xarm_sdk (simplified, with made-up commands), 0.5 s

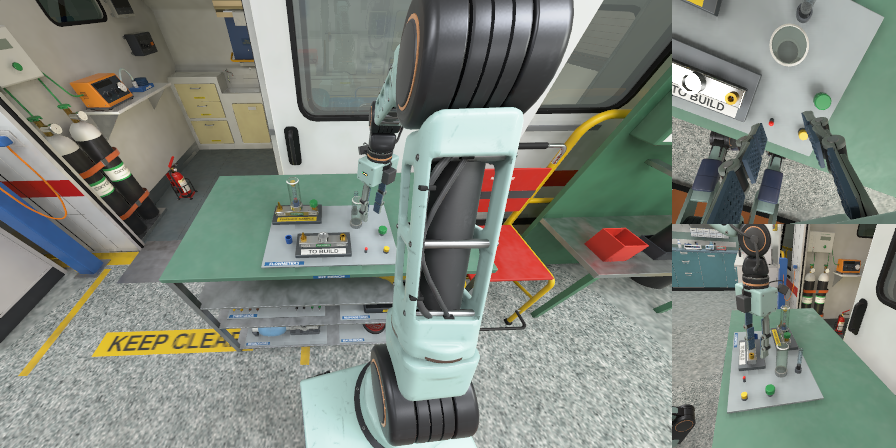R 486 -106 159, -1 1 -100, 45 -89 -1, 48. Camera -1 117 629, 69 -16 -71, -22 -98 0
arm.set_servo_cartesian([485.6, -105.5, 159.5, -179.4, 0.2, 27.0])
arm.set_gripper_position(296)

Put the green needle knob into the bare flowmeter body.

arm.set_servo_cartesian([506.3, -165.8, 96.6, -179.9, -0.2, 38.6])
